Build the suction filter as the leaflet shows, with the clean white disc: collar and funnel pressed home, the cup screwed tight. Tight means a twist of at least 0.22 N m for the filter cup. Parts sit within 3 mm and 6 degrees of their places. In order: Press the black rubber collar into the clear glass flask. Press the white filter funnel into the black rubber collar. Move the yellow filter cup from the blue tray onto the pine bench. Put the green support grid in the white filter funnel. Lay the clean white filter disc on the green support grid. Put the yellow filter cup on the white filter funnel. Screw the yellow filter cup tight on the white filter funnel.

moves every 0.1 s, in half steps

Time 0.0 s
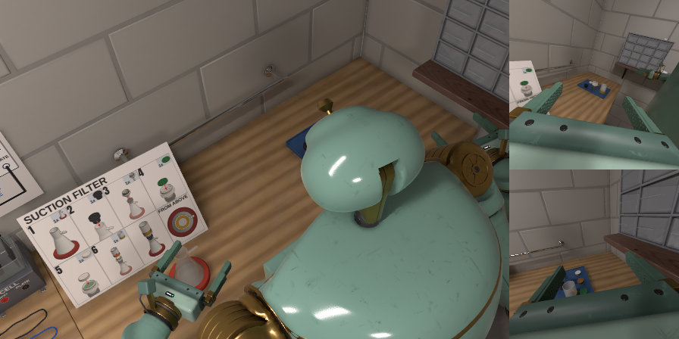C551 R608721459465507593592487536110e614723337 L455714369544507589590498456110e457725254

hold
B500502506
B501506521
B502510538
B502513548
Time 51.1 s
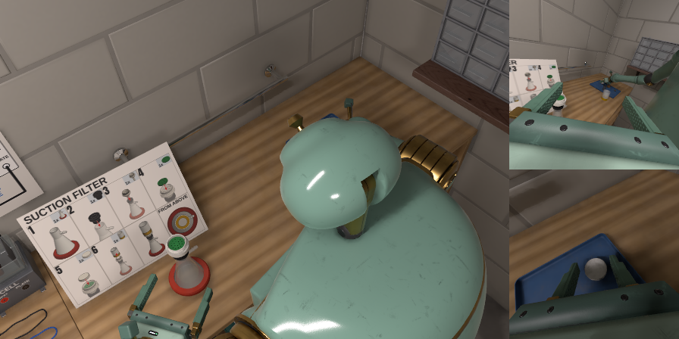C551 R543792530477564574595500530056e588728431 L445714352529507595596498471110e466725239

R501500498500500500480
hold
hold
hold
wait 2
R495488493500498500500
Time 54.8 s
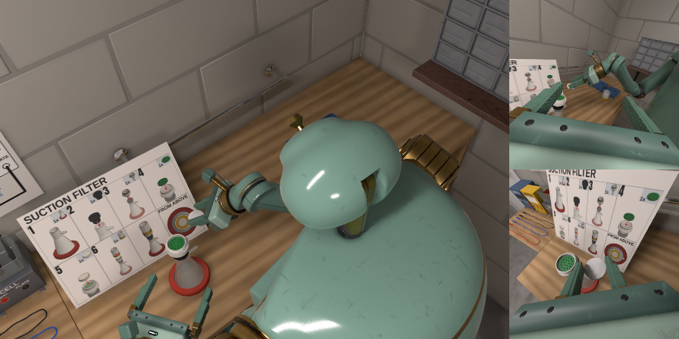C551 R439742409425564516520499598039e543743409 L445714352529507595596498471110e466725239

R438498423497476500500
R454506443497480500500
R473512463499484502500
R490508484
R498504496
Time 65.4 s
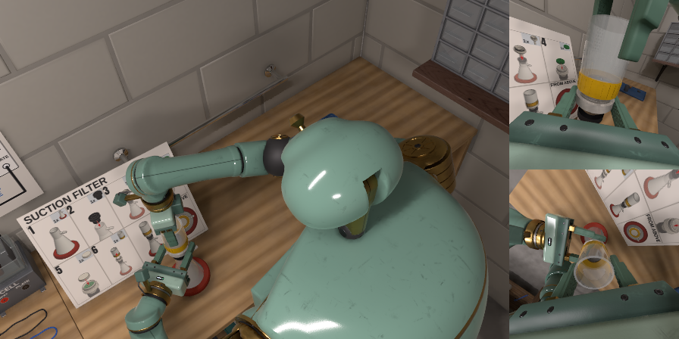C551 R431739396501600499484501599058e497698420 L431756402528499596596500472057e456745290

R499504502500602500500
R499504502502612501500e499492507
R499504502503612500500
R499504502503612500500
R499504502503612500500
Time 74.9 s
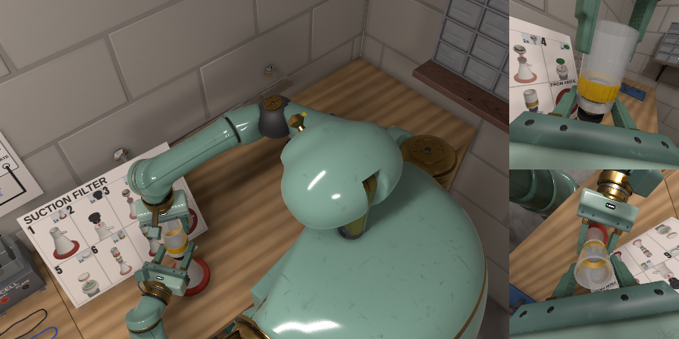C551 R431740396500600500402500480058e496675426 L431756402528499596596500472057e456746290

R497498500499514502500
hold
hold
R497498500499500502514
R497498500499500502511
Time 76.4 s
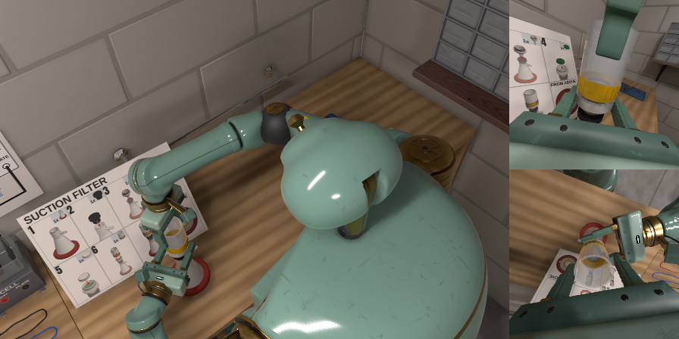C551 R431740396499600499473499404069e497681427 L431756402528499596596500472057e456746290

R499502502503390500500
R500502500501390498500
R500500500500388500500
R500500500500388500500
R500500500502390501500
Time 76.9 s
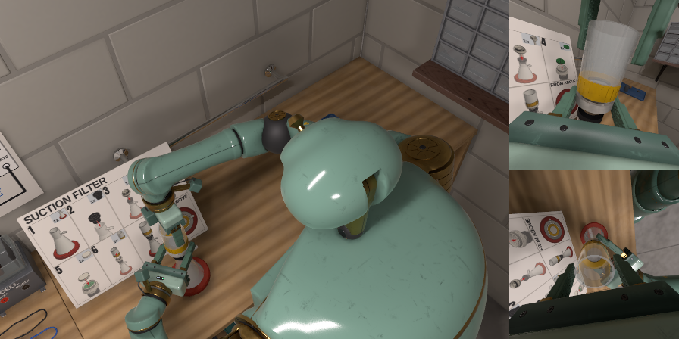C551 R430740397499600499559500419069e497686426 L431756402528499596596500472057e456746290

R500502500503390500500
R499500502503390500500e500526490
R500500500500390500500
R499500502500388500500
R499502502500388500500
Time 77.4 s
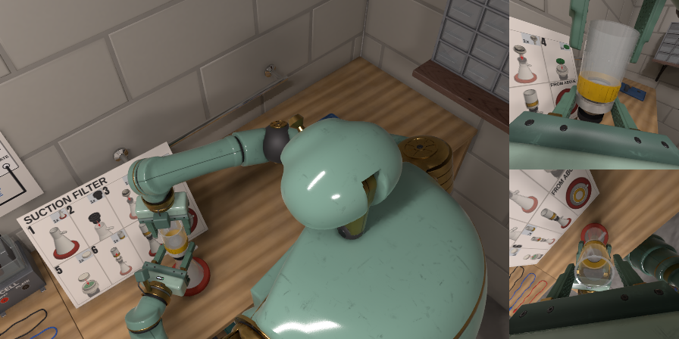C551 R430739397499600499598501517069e498692424 L431756402528499596596500472057e456746290

R500502500502390501500
R500500500502390501500
R500500500503388500500
R500502500501390498500
R500500500500390500500
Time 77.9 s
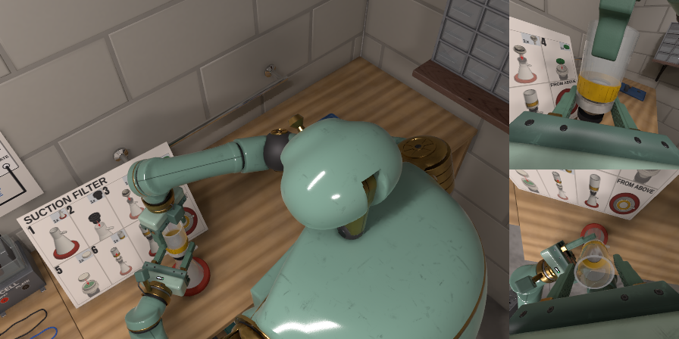C551 R431740396500600500538500592069e498696422 L431756402528499596596500472057e456746290

R499500502500390500500
R499500502500398500500
R500500500500416500500
R500502500500444500500
R497500500500474500500
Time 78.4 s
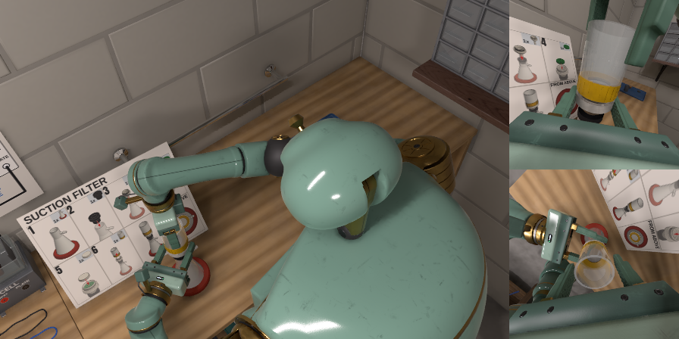C551 R431740396499600499469500595069e498699420 L431756402528499596596500472057e456746290

R499500502
hold
R500500500500502500485
hold
hold
hold
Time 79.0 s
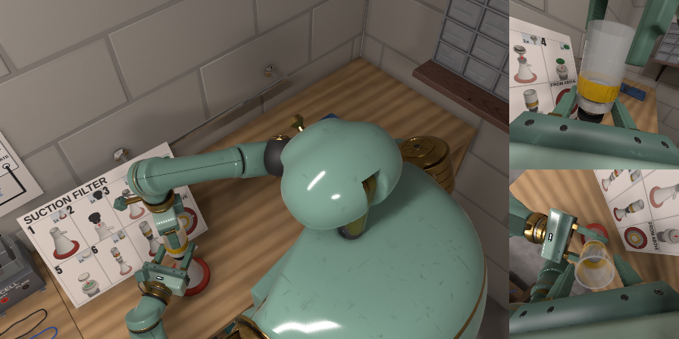C551 R430740396500600499466500594069e498699420 L431756402528499596596500472057e456746290

hold
hold
hold
hold
R499502502500514500500
R499502502500538500500
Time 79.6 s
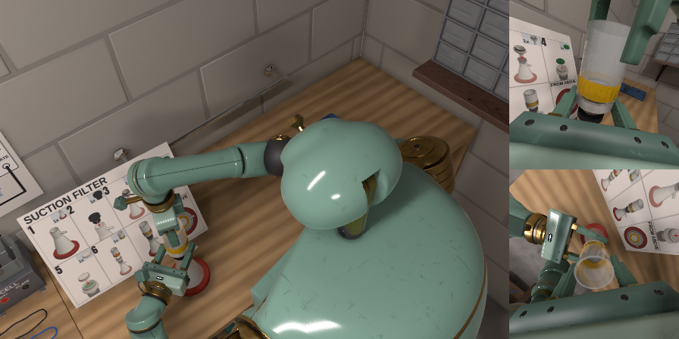C551 R430740396500600499470500595058e498699420 L431756402528499596596500472057e456746290

R499502502500568500500e502498504
R499502502500592500500
R499502502500606500500
R499502502500612500500
R500502500500612500500
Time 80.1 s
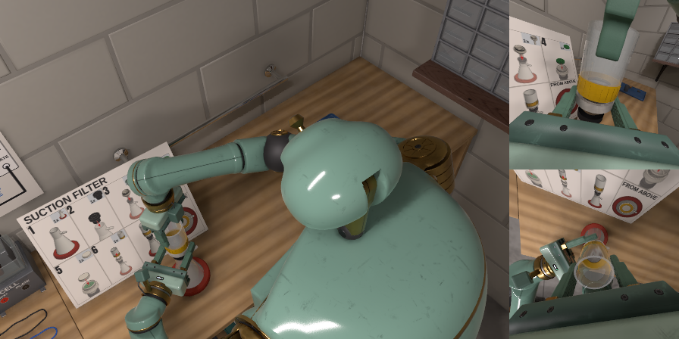C551 R430740396499600499548501587058e498696422 L431756402528499596596500472057e456746290

R499500502500612500500
R499500502500610500500
R499500502500610500500
R499500502499610502500e499486507
R499500502499612502500
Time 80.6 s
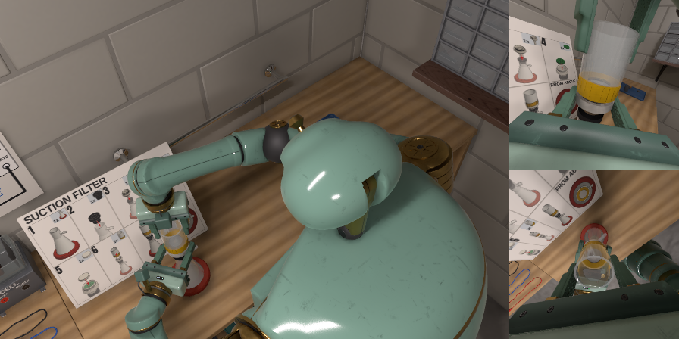C551 R431740397499600500599501516058e498692424 L431756402528499596596500472057e456746290

R497500500500612500500
R497500500500612500500
R497500500499610502500
R497500500499610502500
R497500500499612502500
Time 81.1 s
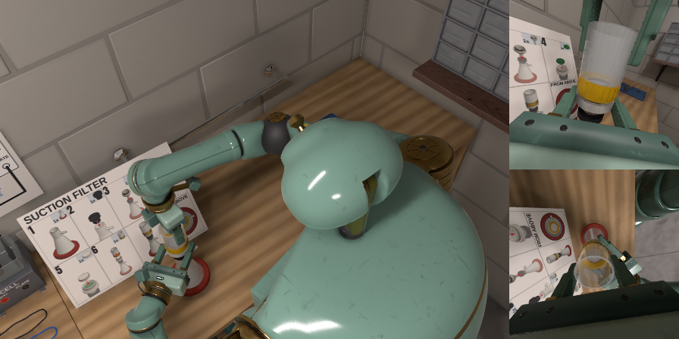C551 R431740396500600500566500425058e497687425 L431756402528499596596500472057e456746290

R497500500499612502500
R497500500499610502500
R497500500499610502500
R497500500499612502500
R497500500499612502500
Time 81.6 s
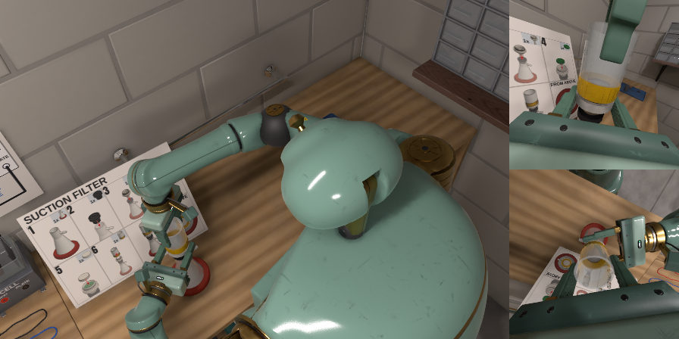C551 R431740396500600500471500404058e496681426 L431756402528499596596500472057e456746290

R497500500499610502500
R497500500499610502500e500486503
R497500500499602502500
R497500500499584502500
R496500502499556502500
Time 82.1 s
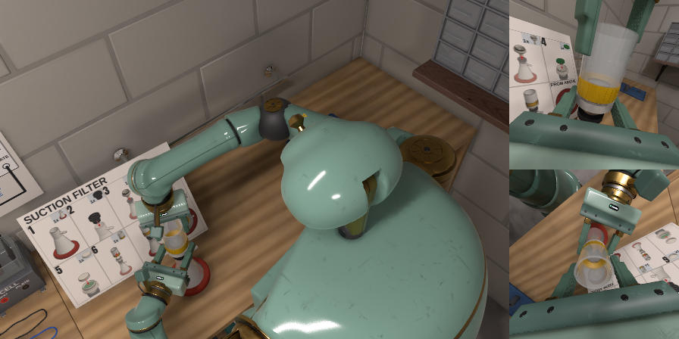C551 R431740396500600500403500475058e496676426 L431756402528499596596500472057e456746290

R496500502500526503500
hold
hold
R496500502499500502514
R496500502500500503511
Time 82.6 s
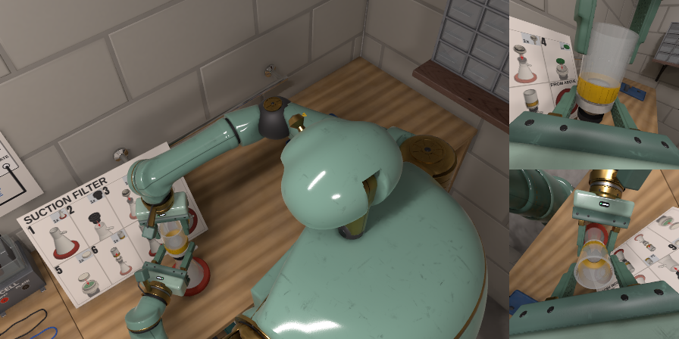C551 R431740396501600500401500487067e496676426 L431756402528499596596500472057e456746290

R497500500500498503500
hold
R500500500499494502500
R500500500500474500500
R499500502500446500500
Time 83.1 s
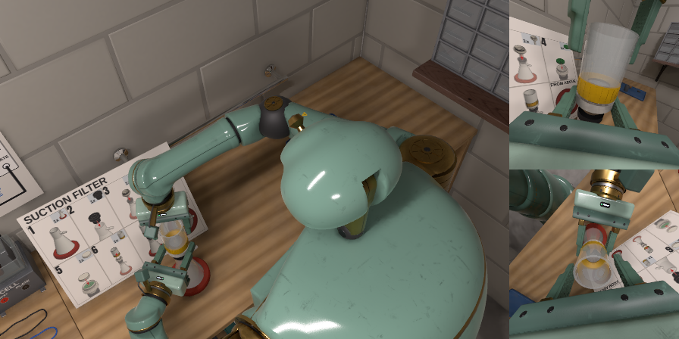C551 R431740396499600500402499479069e496676427 L431756402528499596596500472057e456746290

R499500502500418500500
R500500500500400500500
R500500500503392500500
R500502500503388500500
R500502500501388498500
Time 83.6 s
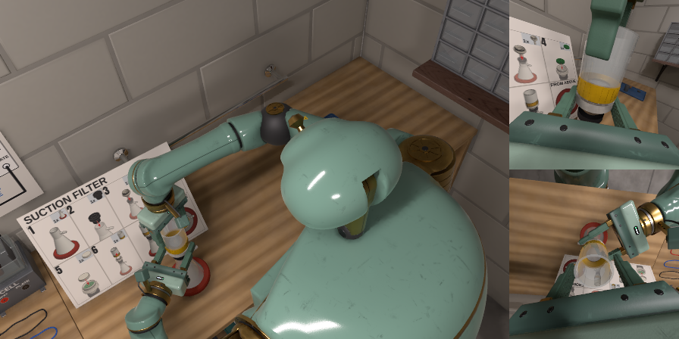C551 R430740397499600500445499417069e497681427 L431756402528499596596500472057e456746290

R499502502500390500500
R500500500500390500500
R500500500502388501500
R500500500502388501500
R499500502503390500500
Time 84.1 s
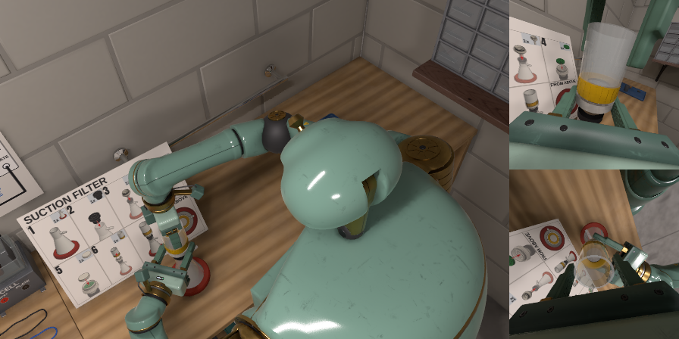C551 R430740396499600499551500414069e497687426 L431756402528499596596500472057e456746290

R499502502501390498500
R500502500501390498500
R500502500500390500500
R499500502502388501500
R499500502502388501500
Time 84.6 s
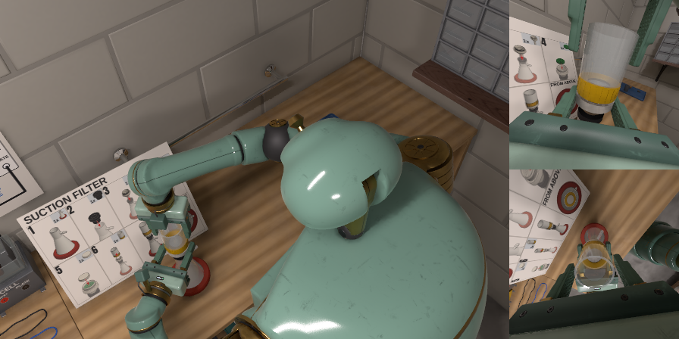C551 R430740397499600499600501497069e498692424 L431756402528499596596500472057e456746290

R500500500500390500500
R500502500500390500500
R500500500502390501500
R500500500502388501500e500522487
R500500500500388500500
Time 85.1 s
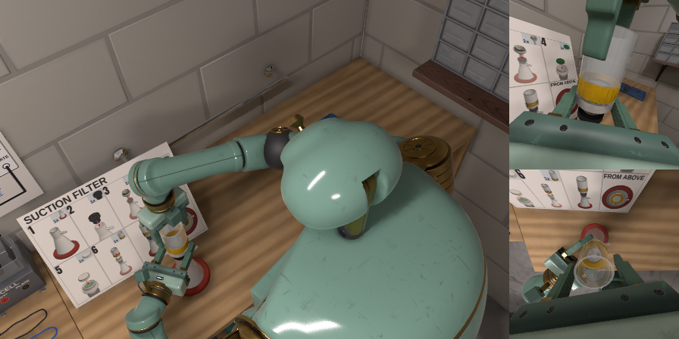C551 R430740396499600500556501583069e498696422 L431756402528499596596500472057e456746290

R500502500501390498500
R499502502502394501500
R499502502500408500500
R499500502500428500500
R500500500500458500500
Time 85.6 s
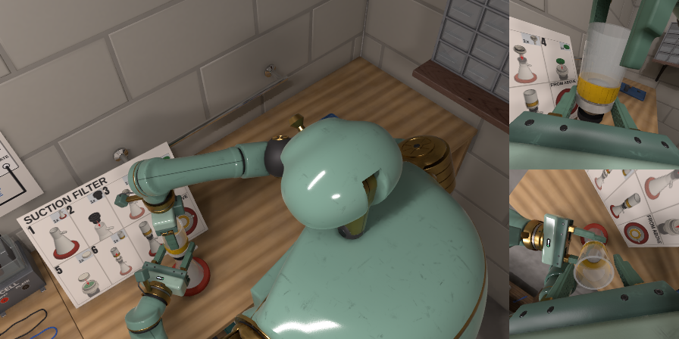C551 R430740397499600499472500596069e498700420 L431756402528499596596500472057e456746290

hold
hold
R499500502500502500484
hold
hold
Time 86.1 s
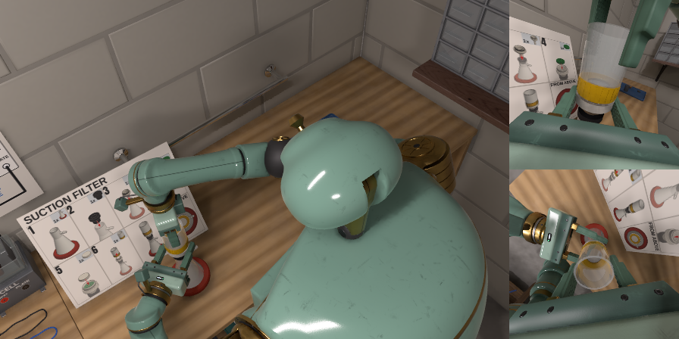C551 R431740397499600499466500594057e498700420 L431756402528499596596500472057e456746290

hold
R498500499500504500500
R498500499500526500500
R499500502500554500500
R499500502500582500500
R499500502500600500500
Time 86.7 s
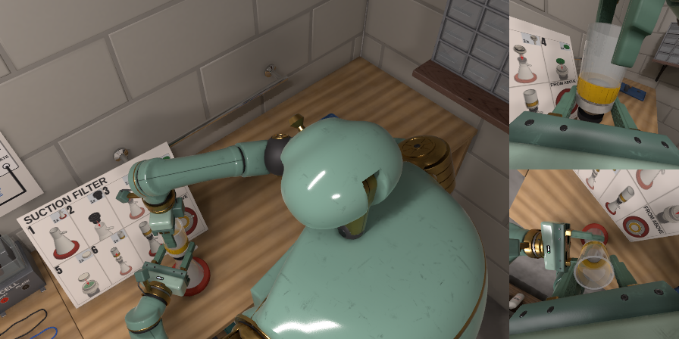C551 R431740396499600499501501600057e498699420 L431756402528499596596500472057e456746290

R499500502500608500500
R499500502500610500500e499490507
R499500502500612500500
R499500502500612500500
R499500502499610502500
